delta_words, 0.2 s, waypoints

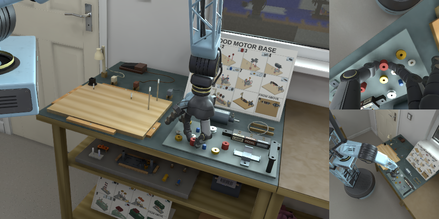R 150 591 893, 0 100 0, -53 0 85, 19, tips 0 -23 176, 30 121 160, 0 19 178, -30 119 162. Base. Camera 615, 4 48 88, 100 -8 0

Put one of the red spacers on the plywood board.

R up 11 close 16t500511496i500492506m500484493r500493506 B500500500
